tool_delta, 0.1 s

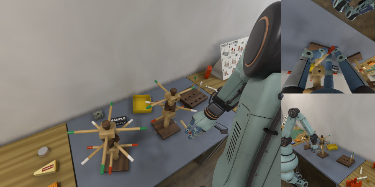R 255 588 356, -27 96 2, -86 -23 -45, 17, tips 0 -9 146, 14 16 156, -15 12 156. Base. Head -29 42. Camera 730, 0 67 74, 100 0 0

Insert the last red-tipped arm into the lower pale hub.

R491514504509502487485t500505498i500497500m500496499 B500500500 E501500
